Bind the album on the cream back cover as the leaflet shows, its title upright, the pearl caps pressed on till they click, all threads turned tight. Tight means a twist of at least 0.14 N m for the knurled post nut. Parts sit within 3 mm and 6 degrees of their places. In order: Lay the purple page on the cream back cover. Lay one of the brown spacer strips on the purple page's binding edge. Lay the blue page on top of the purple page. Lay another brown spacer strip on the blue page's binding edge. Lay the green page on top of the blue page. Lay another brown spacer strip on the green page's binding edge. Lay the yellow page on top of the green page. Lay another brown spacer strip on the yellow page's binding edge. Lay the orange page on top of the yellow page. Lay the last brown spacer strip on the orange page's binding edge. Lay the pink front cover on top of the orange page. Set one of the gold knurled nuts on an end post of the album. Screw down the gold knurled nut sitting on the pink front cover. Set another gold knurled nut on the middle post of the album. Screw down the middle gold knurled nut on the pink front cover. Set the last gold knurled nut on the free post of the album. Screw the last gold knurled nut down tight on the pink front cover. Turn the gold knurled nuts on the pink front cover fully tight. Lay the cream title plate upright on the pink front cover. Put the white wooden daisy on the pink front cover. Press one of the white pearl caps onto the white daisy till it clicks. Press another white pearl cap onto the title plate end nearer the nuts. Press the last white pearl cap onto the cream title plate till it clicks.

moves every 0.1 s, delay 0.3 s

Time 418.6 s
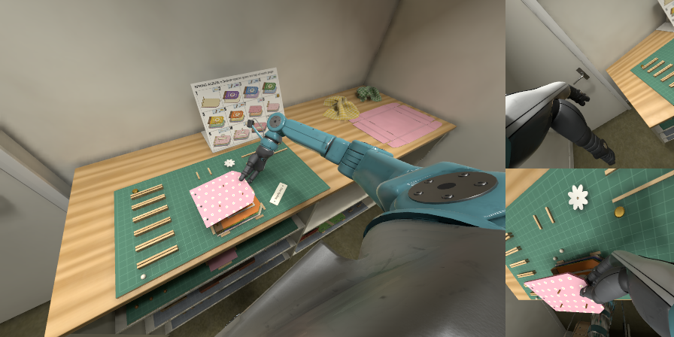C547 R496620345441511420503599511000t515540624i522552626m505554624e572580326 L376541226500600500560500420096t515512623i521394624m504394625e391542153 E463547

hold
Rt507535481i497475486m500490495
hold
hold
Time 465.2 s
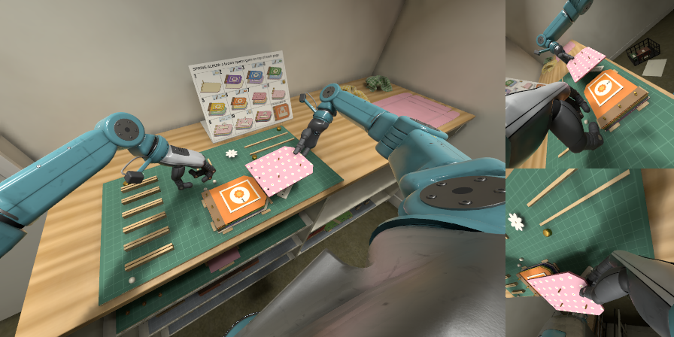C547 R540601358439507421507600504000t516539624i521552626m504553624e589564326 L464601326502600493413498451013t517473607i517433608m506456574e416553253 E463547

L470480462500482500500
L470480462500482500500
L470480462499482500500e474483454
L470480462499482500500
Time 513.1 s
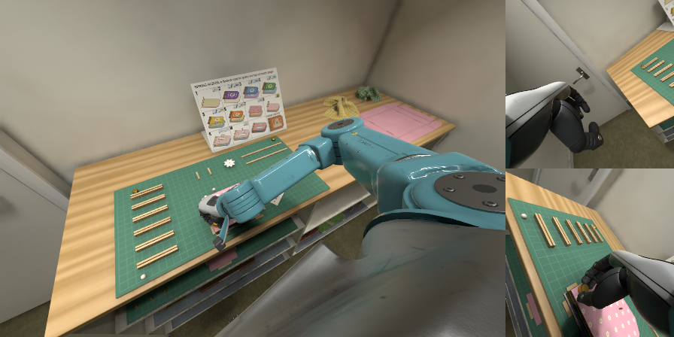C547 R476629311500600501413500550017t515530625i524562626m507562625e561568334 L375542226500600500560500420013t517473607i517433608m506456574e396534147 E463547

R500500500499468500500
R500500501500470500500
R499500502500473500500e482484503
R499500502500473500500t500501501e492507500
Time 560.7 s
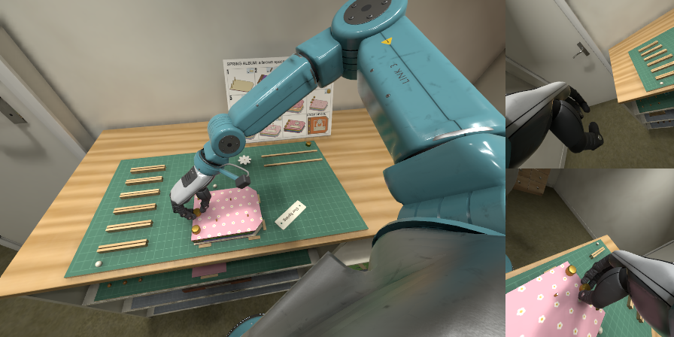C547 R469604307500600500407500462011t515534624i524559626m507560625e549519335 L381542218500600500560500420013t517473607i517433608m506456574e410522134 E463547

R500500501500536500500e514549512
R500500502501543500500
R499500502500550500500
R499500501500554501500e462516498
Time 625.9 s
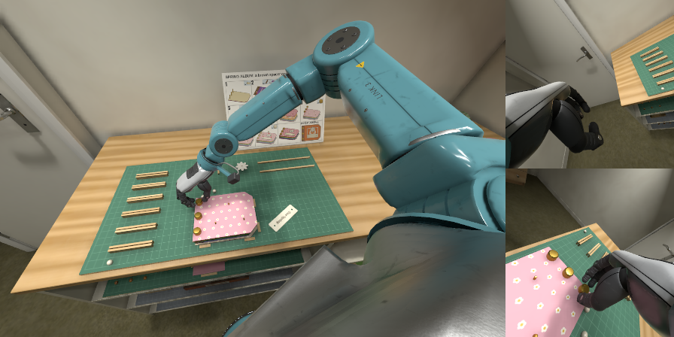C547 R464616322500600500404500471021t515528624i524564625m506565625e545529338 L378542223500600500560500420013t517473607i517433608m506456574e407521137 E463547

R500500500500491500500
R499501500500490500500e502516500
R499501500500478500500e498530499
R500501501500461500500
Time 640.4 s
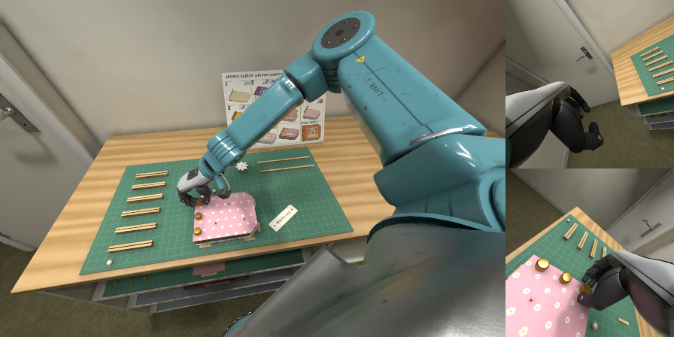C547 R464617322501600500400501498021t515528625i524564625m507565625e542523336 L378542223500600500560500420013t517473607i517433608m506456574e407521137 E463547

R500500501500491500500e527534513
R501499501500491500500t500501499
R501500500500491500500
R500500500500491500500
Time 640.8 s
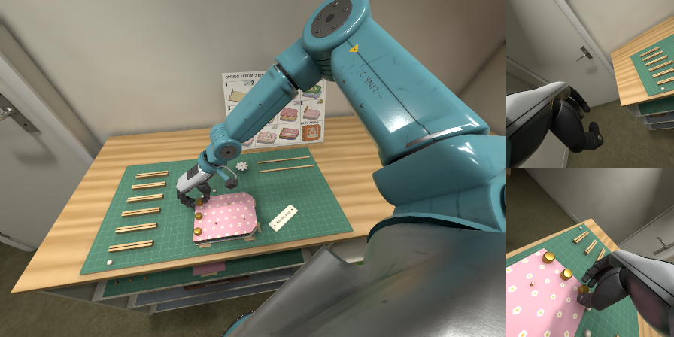C547 R464617322500600500402500479022t515528625i524564625m507565625e540521336 L378542223500600500560500420013t517473607i517433608m506456574e408521137 E463547

R500500500500491500500
R500500500500492500500e506517502
R500500500500492500500
R500500501500492500500
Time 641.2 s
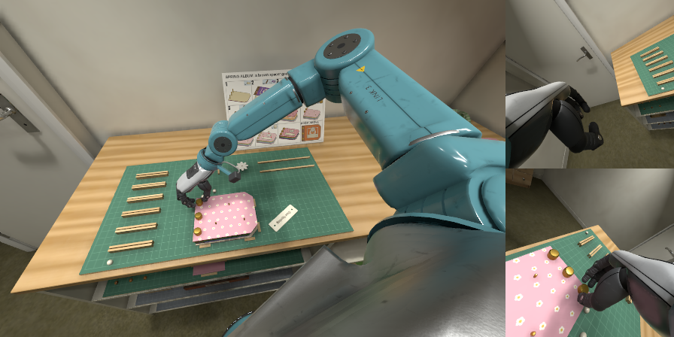C547 R464616322500600500406500466020t515529624i524564625m507565625e547532338 L378542223500600500560500420013t517473607i517433608m506456574e408521137 E463547

R500500500500489500500e502516500
R500501500500475499500e496530499
R501501500500458499500
R500501500500448500500
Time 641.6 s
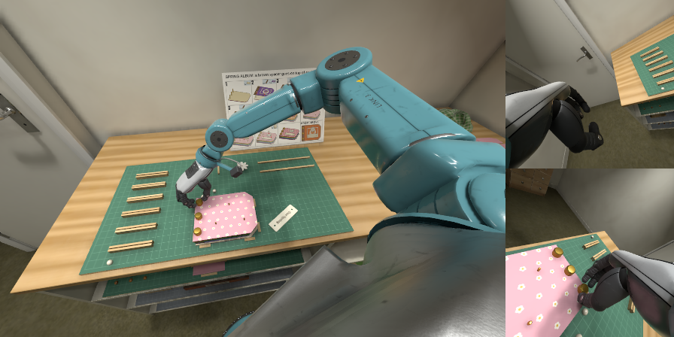C547 R464616322500600500410500456021t515529624i524564625m507565625e549538339 L378542223500600500560500420013t517473607i517433608m506456574e408521137 E463547

R499500500500445501500e453512491
R499500499500445500500
R499499500501444500500
R500500500501444499500e446497478
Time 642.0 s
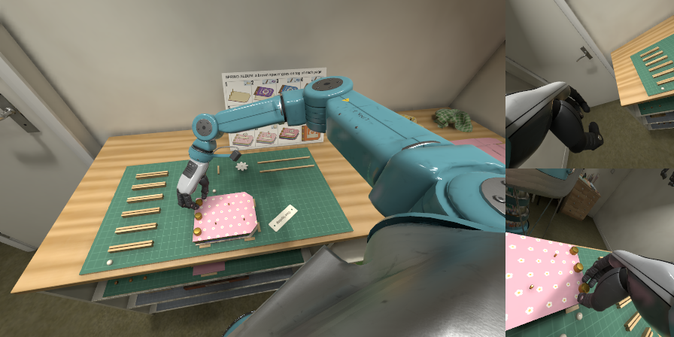C548 R464617323500600500446500416021t515529624i524564625m507565625e542550338 L378542223500600500560500420013t517473607i517433608m506456574e408521137 E463547

R500500500501446499500
R499499500501463499500
R499500500502484499500e486495491
R500500501
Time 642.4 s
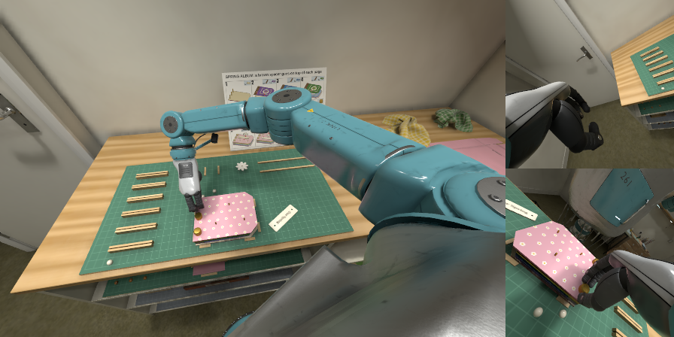C547 R464617322499600499525499403021t515529624i524564625m507565625e520551331 L378542223500600500560500420013t517473607i517433608m506456574e408521137 E463547

hold
Ri500498500m500498500
Rt500504501i500494500m500495500
R500501501500501500500m500495500
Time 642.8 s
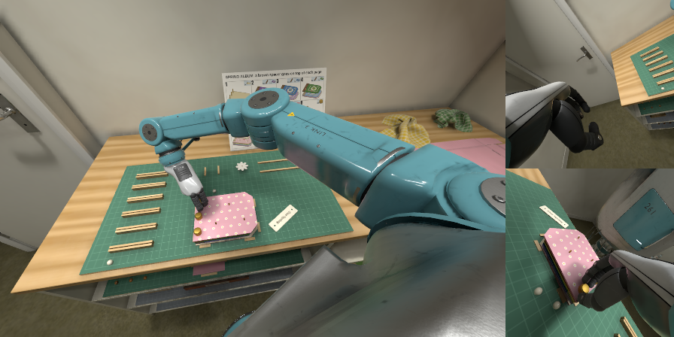C547 R464617322500600500555500417021t515529624i524564625m507565625e512550326 L378542223500600500560500420013t517473607i517433608m506456574e408521137 E463547

R500501501500502500500t500505500i499494500m500495500
R500501500500503500500t500503499i499498499m500499499
R500501500500507500500t501509497i499495498m500496498
R500501501500512500500t502514495i498493497m499494497
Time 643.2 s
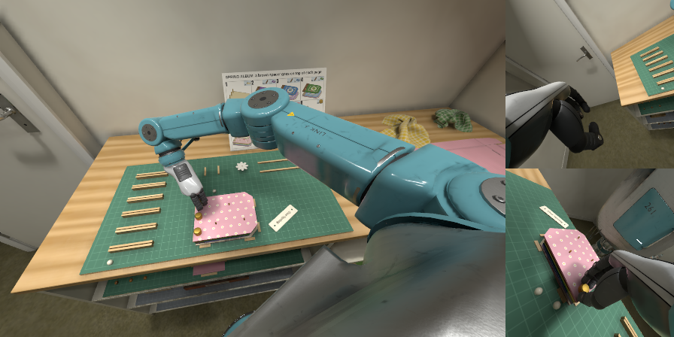C547 R464617322500600500555500416015t515531625i525561626m507561626e512550326 L378542223500600500560500420013t517473607i517433608m506456574e408521137 E463547

R500500501500527500500t502516495i498492497m499493497
R500500500500543501500i498491497m499492497e537499520
R500500500500552501500m500492497
R500500500500554500500e551495519
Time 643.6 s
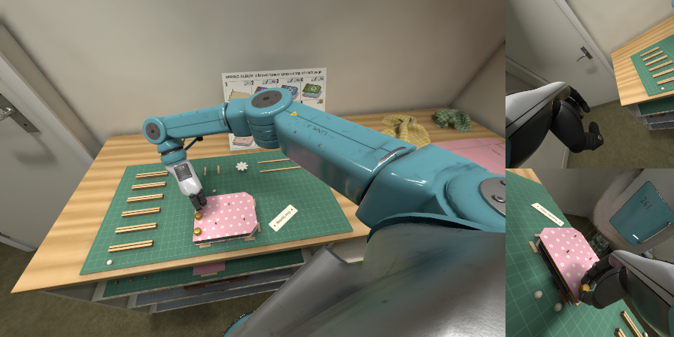C547 R464617322500600500546500411012t515533624i524560626m506560625e514550327 L378542223500600500560500420013t517473607i517433608m506456574e408521137 E463547

R500500501499555500500
R500500501499554501500e548489511
R500500501500551501500
R499500501500547501500
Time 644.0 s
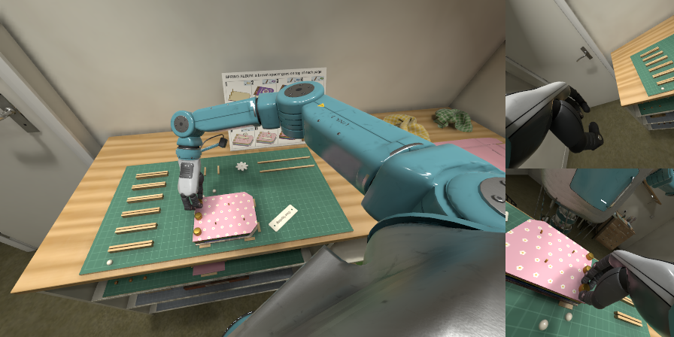C547 R464617322501600501478501403011t515533624i524559625m506560625e532549336 L378542223500600500560500420013t517473607i517433608m506456574e408521137 E463547

R499500500500541501500e512466501
R500500500500532501500
R500500500499525500500
R500500500499522500500e497482498
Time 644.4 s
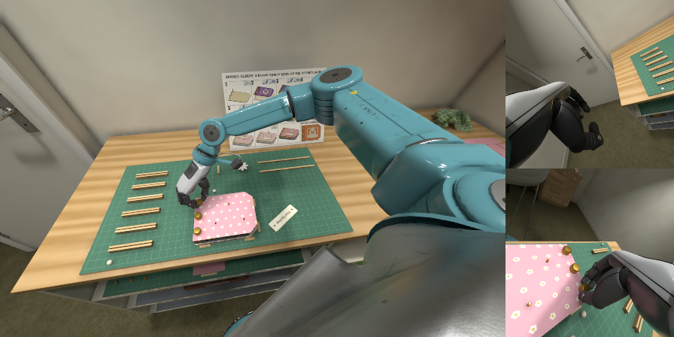C547 R464617323501600500417501444011t515533624i524559625m506559625e548543339 L378542223500600500560500420013t517473607i517433608m506456574e407521137 E463547

R500500499499521500500
R500500499500524500500
R500501499500532500500
R500500500500539500500
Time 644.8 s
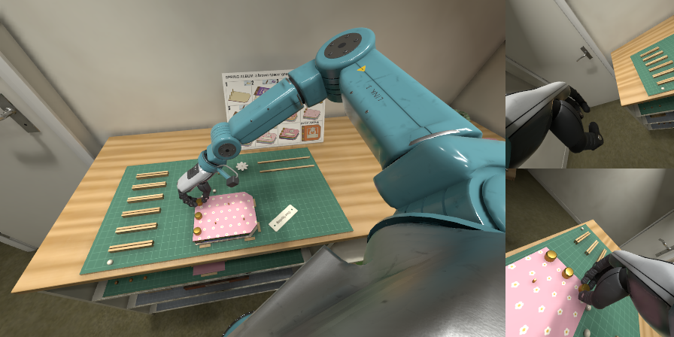C547 R464617323501600500402501478011t515533624i524559625m506559625e547530338 L378542223500600500560500420013t517473607i517433608m506456574e408521137 E463547

R500500501500545500500e492525500
R500500501500550500500
R500500500500554500500e465518495
R500500500500555500500
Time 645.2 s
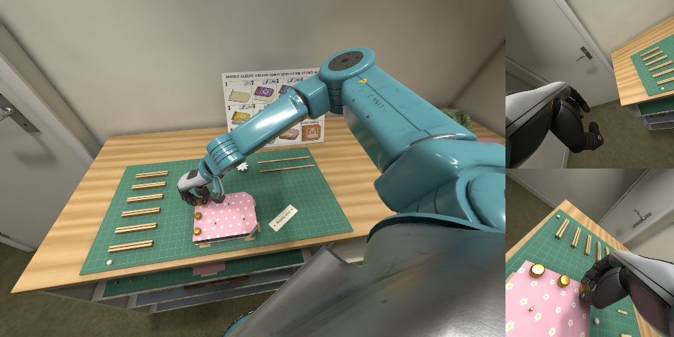C547 R464617322501600499403501526011t514533624i524559625m506560625e550539339 L378542223500600500560500420013t517473607i517433608m506456574e407521137 E463547

R500500500501555500500e454516488
R500500500501555499500
R500501500500555499500e456512483
R500501500499555499500e456496482
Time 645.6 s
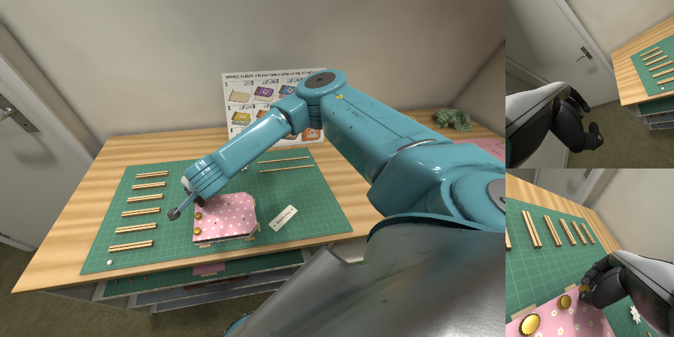C547 R464617322500600499447501585011t514533624i524559625m506559625e538547337 L378542223500600500560500420013t517473607i517433608m506456574e407521137 E463547

R500500500500542499500e466488485
R501500499500520499500
R501500499500505499500
hold
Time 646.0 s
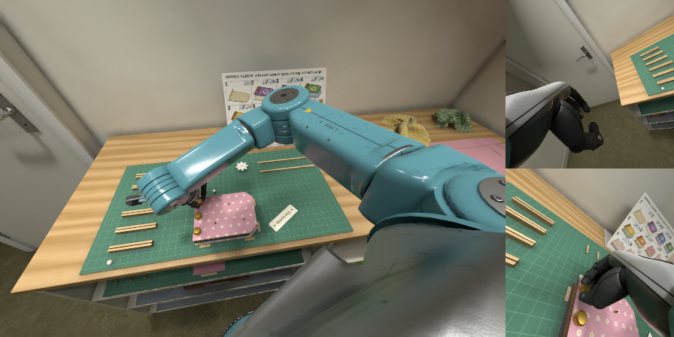C547 R464617323499600499524501597011t514533624i524559625m506559625e520550331 L378542223500600500560500420013t517473607i517433608m506456574e407521137 E463547

hold
hold
hold
hold
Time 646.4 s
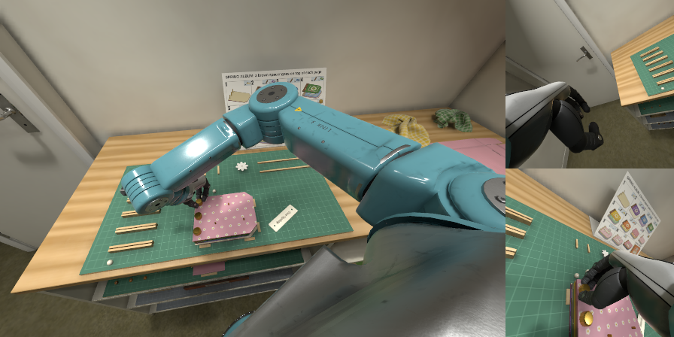C547 R464617322499600500541500591011t514533624i524559625m506559625e516548329 L378542223500600500560500420013t517473607i517433608m506456574e407521137 E463547

hold
R501500499500497500500t502511497i499495499m500495498
R501499499500491500500t501503499i500498499m500498499
R500499500500473500500t500499500i500500499m500501500
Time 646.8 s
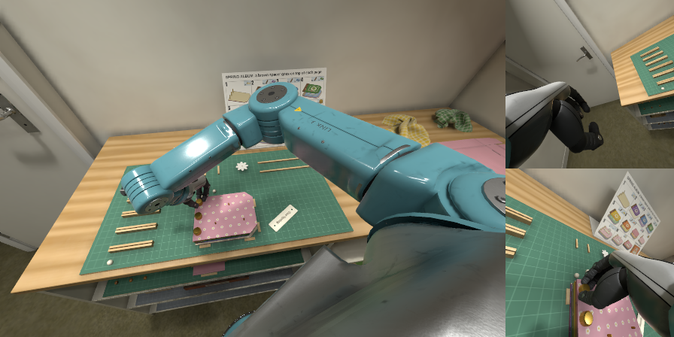C547 R464617322500600500541500591011t514533624i524559625m506559625e516548329 L378542223500600500560500420013t517473607i517433608m506456574e408521137 E463547

R500499500500456500500t499499500i500501500m500501500e525482514
R500498500500447500500t499499500i499502500m500502500
R500499500500445500500t499498500i500502500m500503500e539480515
R500500500500444500500t500497500i500502500m500503500
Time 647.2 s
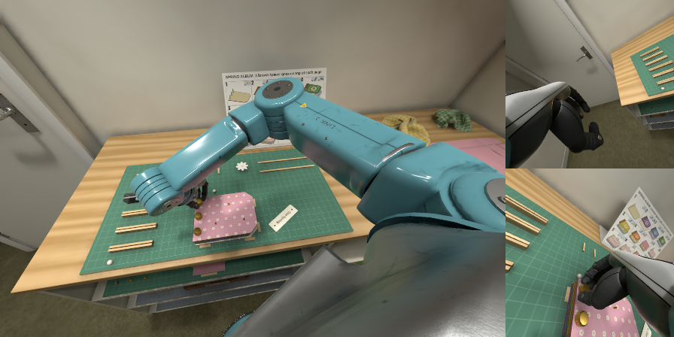C547 R464617322500600500523500597014t515531624i524560625m506560625e519547331 L378543223500600500560500420013t517473607i517433608m506456574e408521137 E463547

R501500500500444500500i500502500
R501500500499445500500t500499500i500502500e541485507
R500499501499446500500t501501500m500501500
R500499501499452501500e515476499
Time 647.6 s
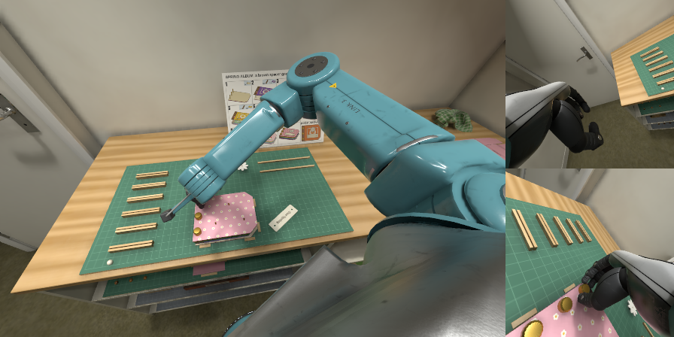C547 R464617322501600500438500578020t514528625i524563625m506564625e534539337 L378542223500600500560500420013t517473607i517433608m506456574e408521137 E463547

R500500500499459501500
R500500499499464500500
R500499501499475500500e469460485
R498498504500486501500e484483492 Le501498499
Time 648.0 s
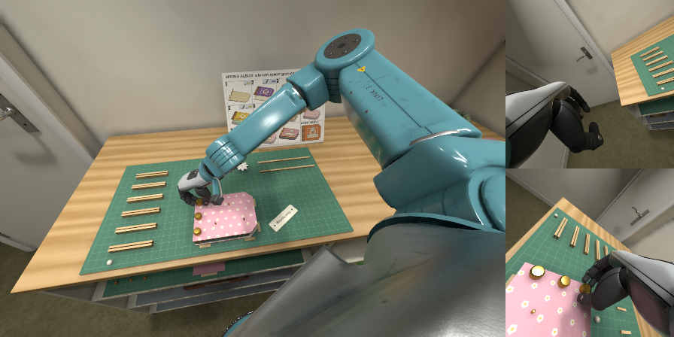C547 R464617322501600500401501515021t515529624i524564625m506565626e547531338 L378542223500600500560500420013t517473607i517433608m506456574e407521137 E463547

R497500502501491501500e505509503
R499501500501491500500
R500500500500491500500
R501499500499491500500
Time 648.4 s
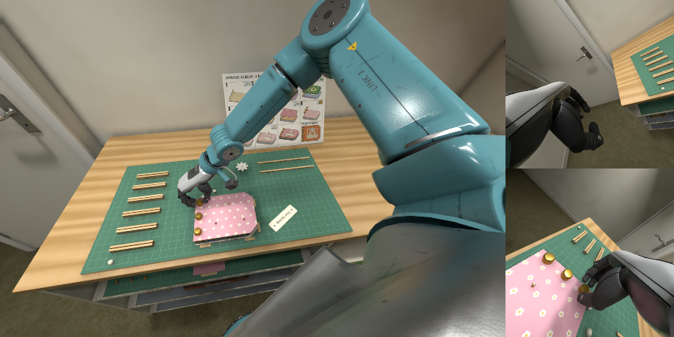C547 R464617323500600500402500482021t515529624i524564625m506565626e538518334 L378543223500600500560500420013t517473607i517433608m506456574e408521138 E463547

R501500500500491500500
R500500501500491500500
R500500500500491500500e509520503
R500500500500491500500
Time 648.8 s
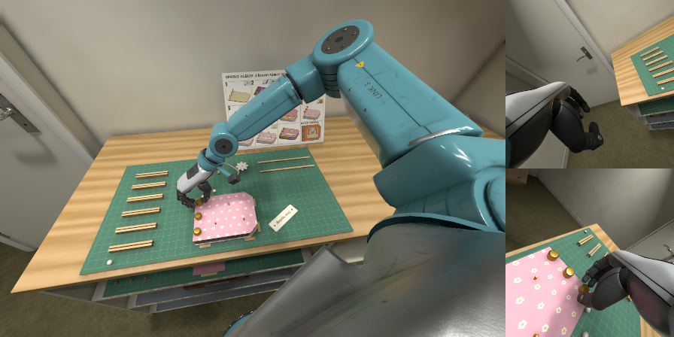C547 R464617322500600500404500471021t515529624i524564625m506565626e545528338 L378542223500600500560500420013t517473607i517433608m506456574e408521137 E463547

R500500501500491500500
R500500500500490500500e502516501
R500501500500477500500e497528500
R500501501500459500500
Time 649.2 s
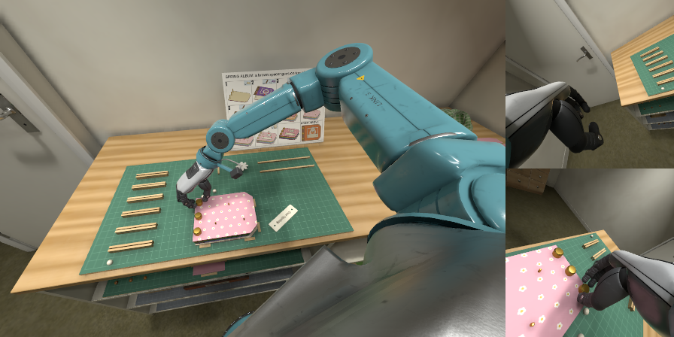C547 R464616322500600500410500457021t515529624i524564625m506565626e548536339 L378542223500600500560500420013t517473607i517433608m506456574e408521137 E463547

R500500500500449500500
R499500499500445500500
R499500499500444500500e448507486
R500500499501444500500
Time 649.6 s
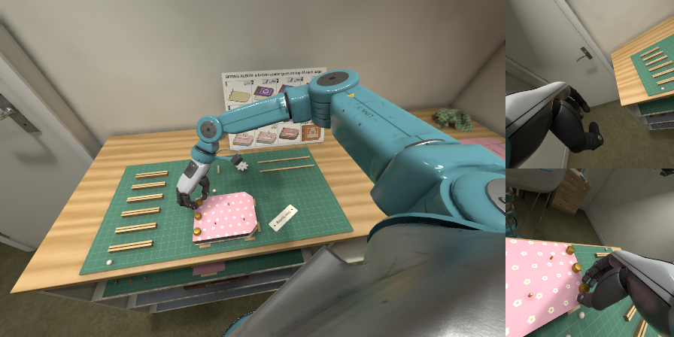C547 R464616322500600500437500423021t515529624i524564625m506565626e546546338 L378542223500600500560500420013t517473607i517433608m506456574e407521137 E463547

R500500500501444500500
R500501500501445499500e450496476
R499500500501461499500
R499500501502482499500
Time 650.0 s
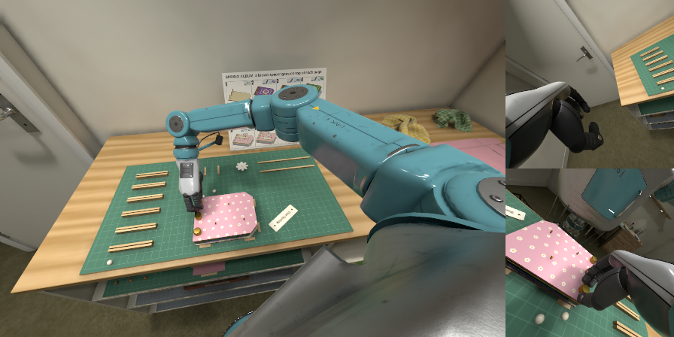C547 R464617322499600499513499401021t515529624i524564625m506565626e526551333 L378542223500600500560500420013t517473607i517433608m506456574e408521137 E463547

R500500501
hold
hold
hold
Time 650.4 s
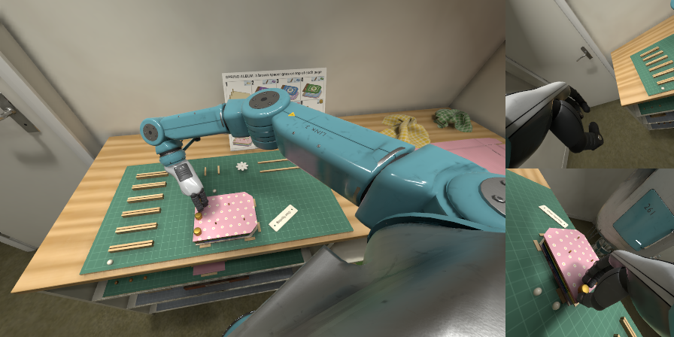C547 R464617322500600499555499417021t515529625i524564625m506565625e512550326 L378542223500600500560500420013t517473607i517433608m506456574e408521137 E463547

hold
R499500501
hold
hold
hold
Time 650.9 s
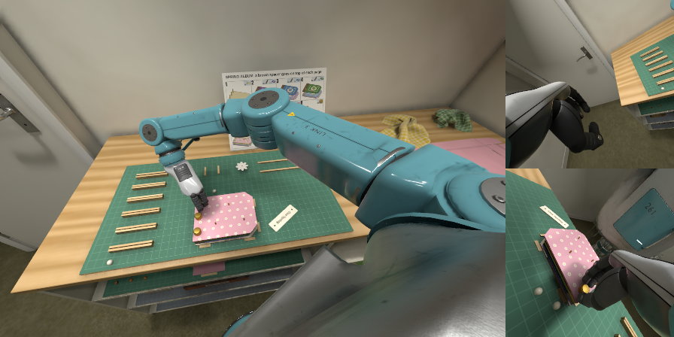C547 R464617322500600500556500417021t515529625i524564625m506565625e512550326 L378542223500600500560500420013t517473607i517433608m506456574e408521137 E463547

R500500500500501500500t500505500i500496500m500496500
R500501500500502500500t500506500i500495500m500495500
R500501500500502500500i500494500m500494500
R500500500500503500500t500502500i500499500m500499500
R500500500500507500500t501507497i499497498m500497498
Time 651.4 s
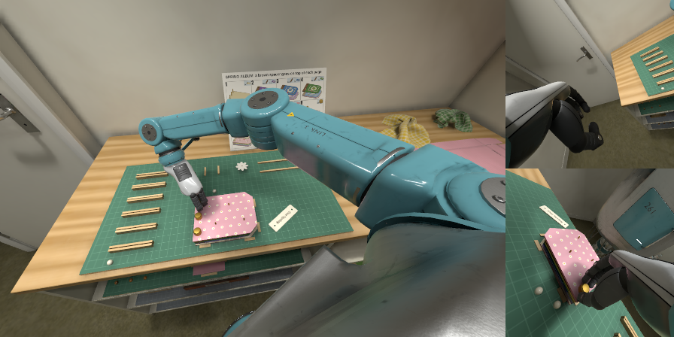C547 R464617322500600500555500416017t515531625i524562626m506563626e512550326 L378542223500600500560500420013t517473607i517433608m506456574e408521137 E463547

R500501500500514500500t501514496i498495498m500495497
R501501500500531500500t502517494i498492497m499493496e524498514
R500500500500546500500
R500500500500553501500
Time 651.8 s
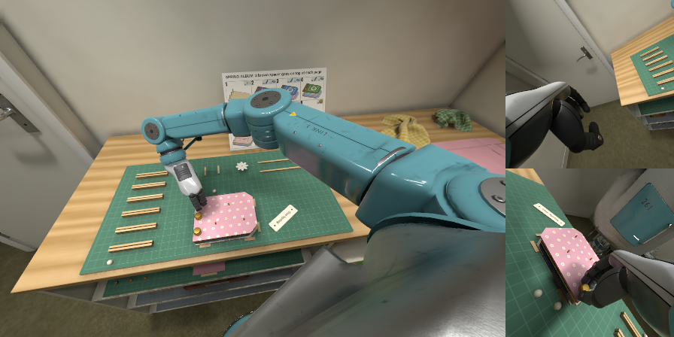C547 R464617322500600500548500412013t515533624i524561625m506561625e513550327 L378542223500600500560500420013t517473607i517433608m506456574e408521137 E463547

R500500500500554501500m500493498e552495519
R500500500499554501500
R500500501499553501500e545487510
R499499501499549501500
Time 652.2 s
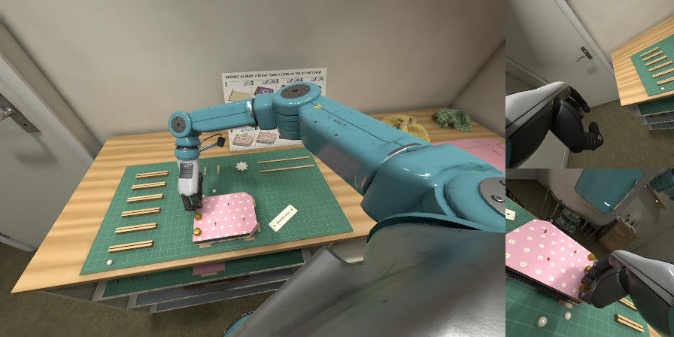C547 R464617323500600501483501401011t515534624i524560625m506560624e527550334 L378543223500600500560500420013t517473607i517433608m506456574e407521137 E463547

R499500501500544500500
R499500500500538500500e509469501
R499500500499529501500e496462498
R499500500499523501500e492468497
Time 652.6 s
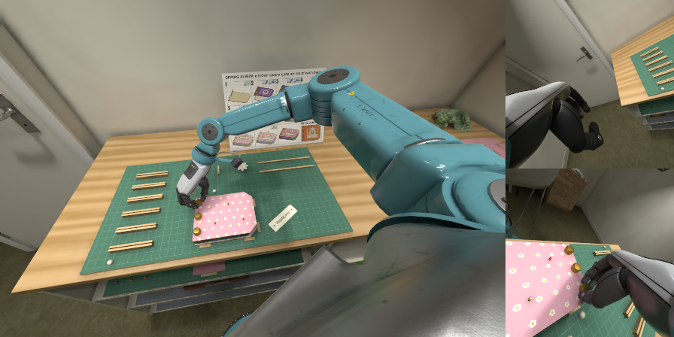C547 R464617323501600500421501439011t516534624i524560625m506561625e546545339 L378543223500600500560500420013t517473607i517433608m506456574e407521137 E463547

R500500500500520500500e494478497
R500500499499520500500t500513496i499493498m500494497e499495499
R500500499499520500500t500514496e508514502
R500501498499529499500t501515495m500493497e519538505
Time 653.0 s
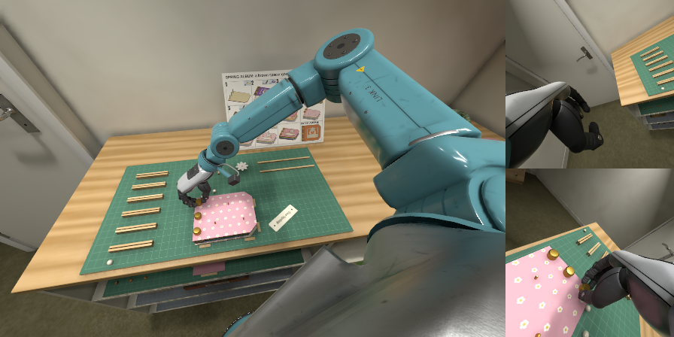C547 R464617323500600500403500476011t515534624i524560625m506560625e547531338 L378542223500600500560500420013t517473607i517433608m506456574e408521137 E463547

R500501500500542499500
R500500502501551500500t504514495
R499499502501554501500
R499500502501555501500
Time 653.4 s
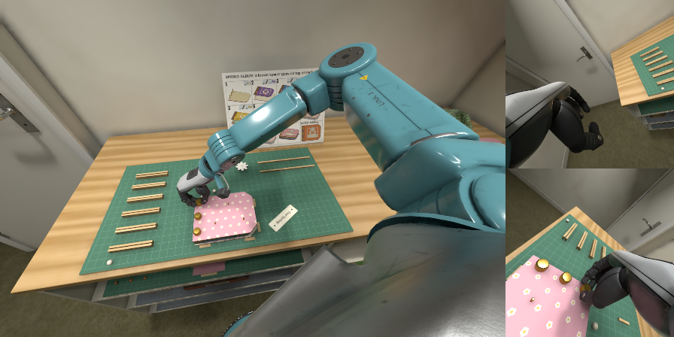C547 R464617322501600499400501505011t513534624i524559625m506561625e550536339 L378542223500600500560500420013t517473607i517433608m506456574e407521137 E463547

R500500501500555500500e459518492
R500500501500556500500e452510488
R500500501501556499500
R500501501500555499500t505515496i498493498e454504483
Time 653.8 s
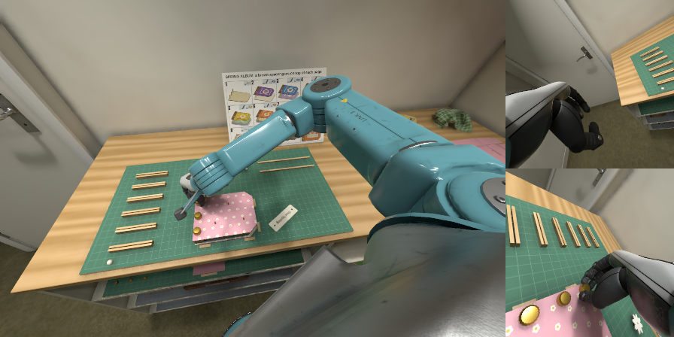C547 R464617322500600499439501579011t514534624i524559625m506561625e544549338 L378542223500600500560500420013t517473607i517433608m506456574e407521137 E463547

R501501501500554499500e456490483
R501500500501541499500t508515496e468490486
R501500500501520499500
hold
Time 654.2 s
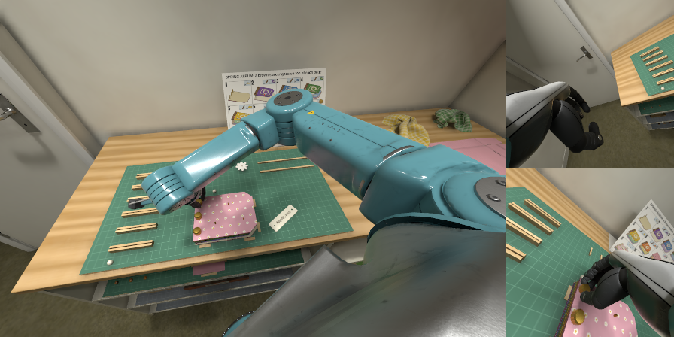C547 R464617322499600499515501599011t511534624i524559625m506560625e524553332 L378542223500600500560500420013t517473607i517433608m506456574e407521137 E463547

hold
Rt508515495
Rt504507498i499497499m500497499
Rt500499500i500501500m500501500
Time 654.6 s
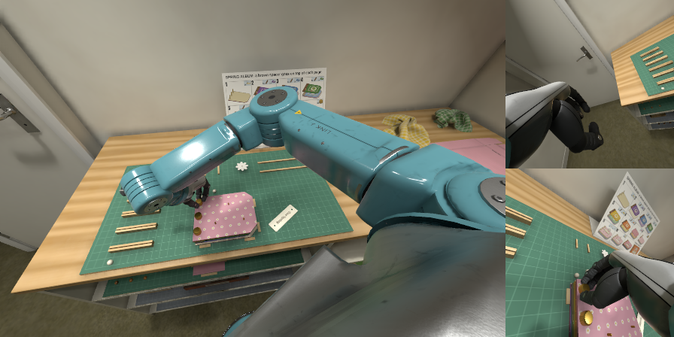C547 R464617322500600500541500591011t512534624i524559625m506560625e516550329 L378542223500600500560500420013t517473607i517433608m506456574e407521137 E463547

hold
Rt500499500i500501500m500502500
Rt501499500i500502500m500503500
Rt501497500i500503500m500504500
Rt502495500i500506500m500504500
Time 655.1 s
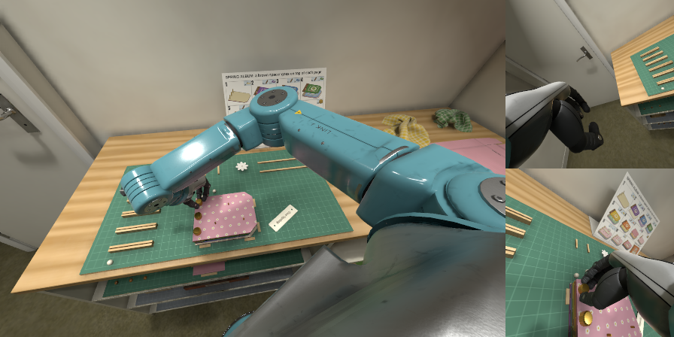C547 R464617323500600500541500591014t511531624i524561626m506561625e516550329 L378542223500600500560500420013t517473607i517433608m506456574e407521137 E463547

Rt502496500i500504500m500503500
Rt502498500
Rt502500500i499501500
R500498500
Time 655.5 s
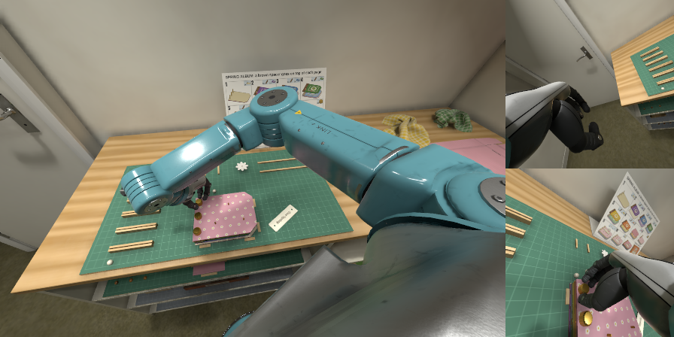C547 R464617323500600500541500591023t513528624i524566626m506565625e516550329 L378542223500600500560500420013t517473607i517433608m506456574e407521137 E463547

R500494500e499491501
R500489500e498483501
R499486500e499482501
R499488500
hold
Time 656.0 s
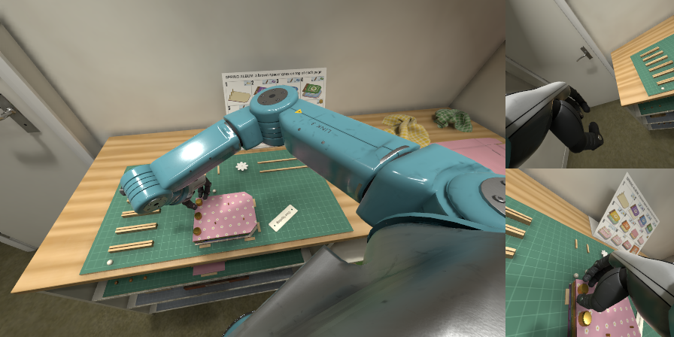C547 R464616322500600500541500591025t515527624i524567626m506566625e516549329 L378542223500600500560500420013t517473607i517433608m506456574e407521137 E463547

hold
hold
hold
R499500499 B500500498
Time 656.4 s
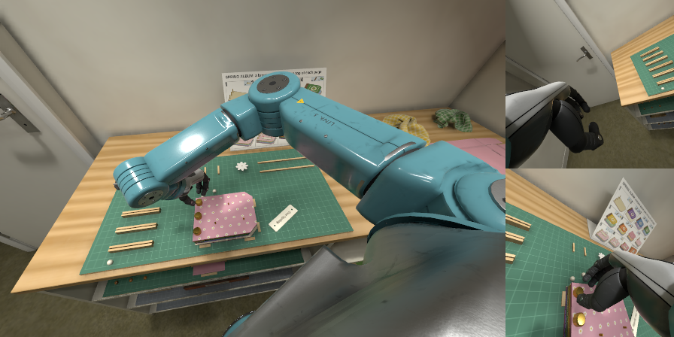C547 R464612323500600500541500591025t515527624i523567626m506566625e516544329 L378542223500600500560500420013t517473607i517433608m506456574e407521137 E463547

R497500498500499500500 B500501495
R495500497500498500500 B500501492
R493500497500498500500 B501501490
R493500496499498500500 B501502489
R492500496499497500500 B501502487
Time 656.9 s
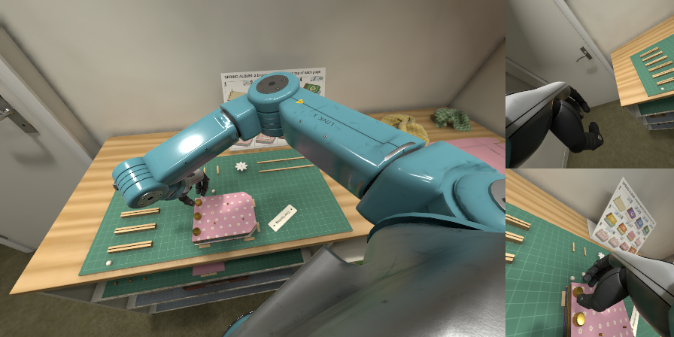C547 R463612322500600500541500591025t515527624i523567626m506566625e515544329 L378542223500600500560500420013t517473607i517433608m506456574e407521137 E463547

R490500494500497500500 B500502485
R489500494501496500500 B500502483
R489500493500496500500 B501503481
R488500493500496500500 B501503480
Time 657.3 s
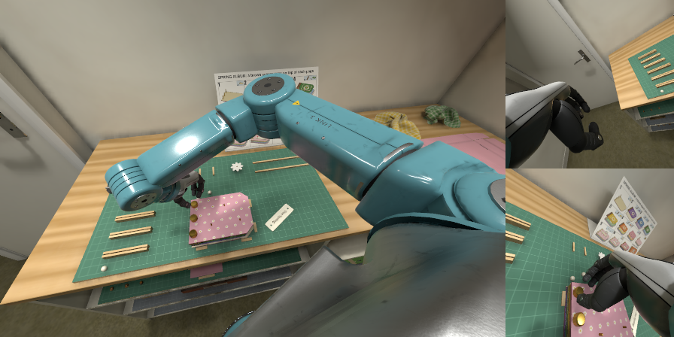C547 R460612320500600499537501593025t515527624i523567626m506566625e513544328 L378542223500600500560500420013t517473607i517433608m506456574e408521137 E463547

R487500492500496500500 B501503479
R487500491500495501500 B501503478
R487500491500495501500 B501503477
R486500491500495500500 B501503477
